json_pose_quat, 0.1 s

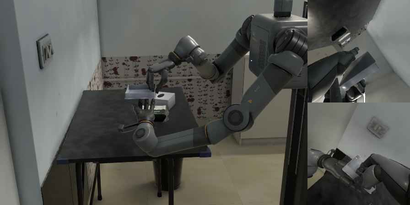R 531 -49 230, 20 9 -98, 98 8 21, 0, tips 17 39 123, 24 53 125, 6 51 124, -13 48 121. L 586 -23 231, 0 -48 88, 10 88 47, 26, tips 58 -103 74, 33 -140 100, 6 -151 104, -22 -144 97. Camera 575 1397 691, -2 -94 -34, -100 3 -2
{"right": {"position": [0.531, -0.049, 0.230], "rotation": [0.045, 0.671, 0.733, 0.099], "gripper": 0.000, "thumb": [0.017, 0.039, 0.123], "index": [0.024, 0.053, 0.125], "middle": [0.006, 0.051, 0.124], "ring": [-0.013, 0.048, 0.121]}, "left": {"position": [0.586, -0.023, 0.231], "rotation": [0.968, 0.245, 0.014, -0.046], "gripper": 0.026, "thumb": [0.058, -0.103, 0.074], "index": [0.033, -0.140, 0.100], "middle": [0.006, -0.151, 0.104], "ring": [-0.022, -0.144, 0.097]}}

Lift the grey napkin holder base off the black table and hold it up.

{"right": {"position": [0.530, -0.042, 0.215], "rotation": [0.054, 0.670, 0.734, 0.100], "thumb": [0.020, 0.062, 0.113], "index": [0.023, 0.039, 0.119], "middle": [0.006, 0.046, 0.122], "ring": [-0.013, 0.045, 0.119]}, "left": {"position": [0.586, -0.022, 0.231], "rotation": [0.968, 0.245, 0.013, -0.045], "thumb": [0.057, -0.104, 0.075], "index": [0.034, -0.142, 0.096], "middle": [0.006, -0.153, 0.101]}}
